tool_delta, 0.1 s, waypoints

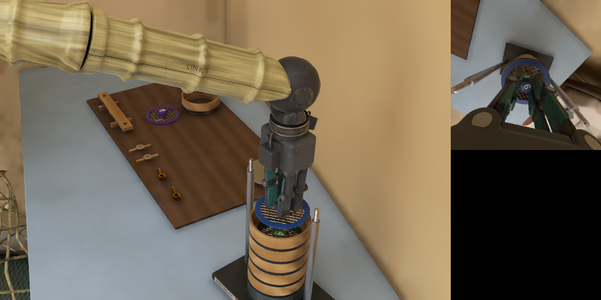R 101 696 823, 0 100 1, 60 1 -80, 21. Base. Camera 942, 0 58 81, 100 0 0

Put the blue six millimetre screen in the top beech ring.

R495502502500499500479 B500500500
